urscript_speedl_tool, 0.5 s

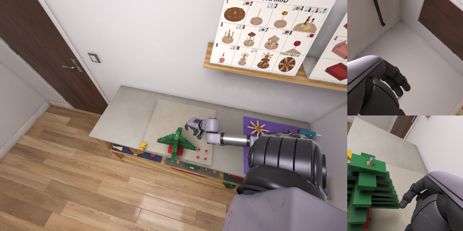R 114 826 401, -2 100 -3, -69 0 73, 25, tips 15 18 124, 23 72 126, 5 43 75, -11 40 66, -27 38 60. L -422 550 -168, -63 72 27, 57 67 -47, 42, tips 15 -18 124, 23 -76 125, 5 -75 125, -13 -76 122, -34 -76 109. Base. Head -60 58. Camera 1045, 0 84 54, 100 0 0

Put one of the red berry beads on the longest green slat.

speedl(in_tool([-0.025, -0.099, 0.145, -0.03, -0.02, 0.70]), a=5) # right
rq_move(207) # right
set_thumb([0.000, 0.007, 0.000]) # right
set_index([0.000, -0.001, 0.000]) # right
set_middle([0.000, 0.002, 0.000]) # right
set_ring([0.000, 0.000, 0.000]) # right
set_little([0.000, -0.001, 0.002]) # right
speedl(in_tool([0.000, 0.000, 0.000, 0.00, 0.00, 0.00]), a=5) # left
rq_move(143) # left
set_thumb([0.000, 0.000, 0.000]) # left
set_index([0.000, 0.000, 0.000]) # left
set_middle([0.000, 0.000, 0.000]) # left
set_ring([0.000, 0.000, 0.000]) # left
set_little([0.000, 0.000, 0.000]) # left
set_base([0.000, 0.000, 0.000])
set_head([0.00, 0.00])
